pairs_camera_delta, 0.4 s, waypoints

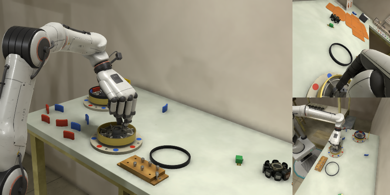R -86 87 1441, -4 93 37, 73 28 -62, 0, tips 21 53 176, 23 79 178, 9 64 90, -15 61 79, -31 59 72. Base. Camera 1544, 4 -93 -37

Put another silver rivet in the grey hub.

position x=+0 y=+6 z=+2 thumb thumb_x=+1 thumb_y=+11 thumb_z=-3 index index_x=+1 index_y=-11 index_z=-3 middle middle_x=+0 middle_y=+0 middle_z=+0 ring ring_x=+0 ring_y=+0 ring_z=+0 little little_x=+1 little_y=+0 little_z=+0 | base forward=+0 left=+0 turn_left=+0.0
